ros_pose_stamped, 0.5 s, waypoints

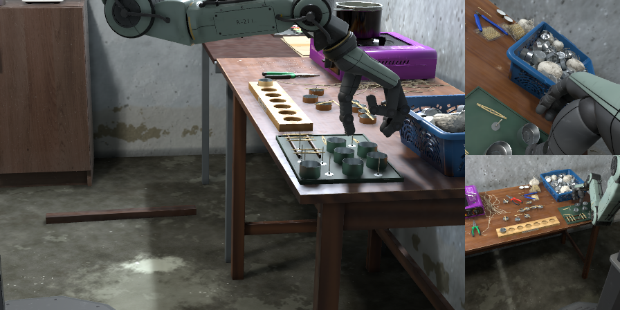R 680 -227 66, 0 0 -100, 100 -9 0, 52, tips 19 20 149, 31 92 150, 8 91 150, -13 48 79. Camera 128 -1586 480, 19 93 -31, 98 -20 1
pose: {position: {x: 0.6799, y: -0.2273, z: 0.0660}, orientation: {x: 0.740, y: 0.673, z: -0.002, w: 0.001}}
gripper: {position: 0.0520}
thumb: {thumb_x: 0.0191, thumb_y: 0.0204, thumb_z: 0.1489}
index: {index_x: 0.0311, index_y: 0.0916, index_z: 0.1504}
middle: {middle_x: 0.0079, middle_y: 0.0914, middle_z: 0.1502}
ring: {ring_x: -0.0134, ring_y: 0.0482, ring_z: 0.0794}

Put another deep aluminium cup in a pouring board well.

pose: {position: {x: 0.6800, y: -0.2273, z: 0.0420}, orientation: {x: 0.740, y: 0.673, z: -0.002, w: 0.001}}
thumb: {thumb_x: 0.0193, thumb_y: 0.0205, thumb_z: 0.1489}
index: {index_x: 0.0311, index_y: 0.0917, index_z: 0.1504}
middle: {middle_x: 0.0079, middle_y: 0.0914, middle_z: 0.1501}
ring: {ring_x: -0.0135, ring_y: 0.0485, ring_z: 0.0792}
